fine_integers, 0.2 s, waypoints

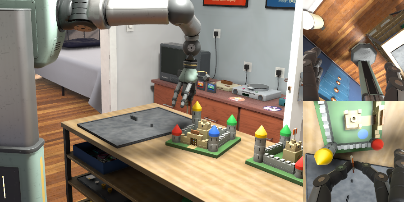R 296 -620 167, -7 4 -100, -88 47 8, 1, tips 0 -11 144, 23 86 142, 0 7 146, -23 79 145. L 499 252 424, 0 0 -100, 0 -100 0, 126, tips 0 76 145, 23 -74 147, 0 -74 147, -23 -74 147. Base. Camera -1348 -641 613, 96 10 -26, 11 -99 1
29631,-61970,16701,15930,-26579,-1054,61,0,-1118,14427,2303,8627,14170,0,714,14631,-2303,7864,14463,49940,25223,42391,-31408,-10,35,12610,0,7573,14486,2303,-7404,14655,0,-7405,14655,-2303,-7405,14655,0,0,0

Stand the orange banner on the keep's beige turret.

26720,-65944,17882,16000,-26437,-1126,0,0,-241,14069,2303,8683,14138,0,-634,13988,-2303,7805,14558,49912,25234,42403,-31413,-18,15,12610,0,7573,14486,2303,-7405,14655,0,-7405,14655,-2303,-7405,14655,5,9,3
